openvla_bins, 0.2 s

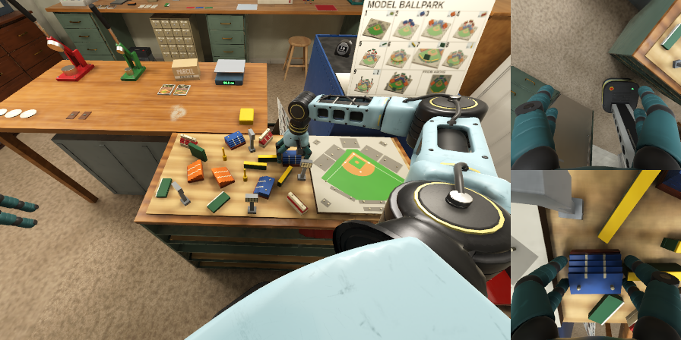R 138 -50 725, 0 61 79, -100 0 0, 77, tips 19 -47 131, 19 47 131, -19 47 131, -19 -47 131. L -480 111 332, 0 61 80, 85 -42 32, 112, tips 19 66 131, 19 -66 131, -19 -66 131, -19 66 131. Base. Head -32 53. Camera 579, 0 -61 -80

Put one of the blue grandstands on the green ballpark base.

128 128 128 128 128 128 177 128 128 128 128 128 128 128 128 128 128 128 128 128 128 128 128 128 128 255 128 128 128 128 128 128 128 128 128 128 128 128 128 128 128 128 128
